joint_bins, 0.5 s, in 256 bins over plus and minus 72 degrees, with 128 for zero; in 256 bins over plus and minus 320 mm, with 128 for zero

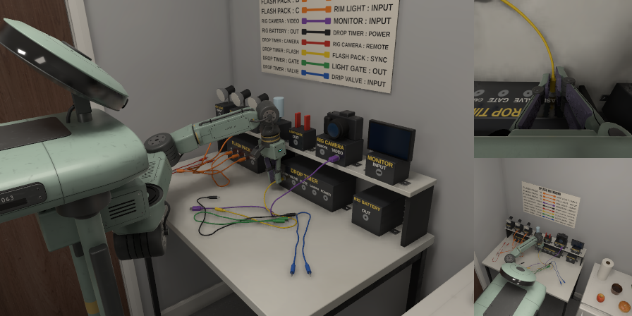R joints -62 101 77 87 -97 -97 -28, 778 163 54, 13 1 -99, -1 100 0, 9. Torso joints 573. Base. Camera 4 -787 630, 50 78 -37, 83 -56 -6

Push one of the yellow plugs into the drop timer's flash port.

128 127 128 129 131 132 128 0 128 128 128 128
